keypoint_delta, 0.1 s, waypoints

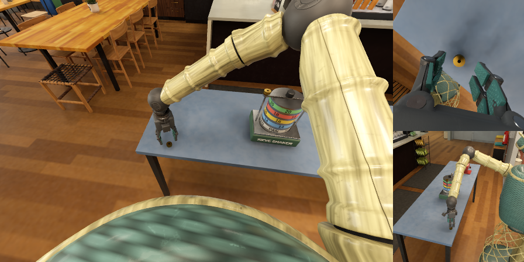R -141 626 481, -1 100 0, 94 1 34, 58. Base. Camera 701, 0 77 64, 100 0 0

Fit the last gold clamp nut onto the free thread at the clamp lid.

R499508500502501501502500500 B500500500
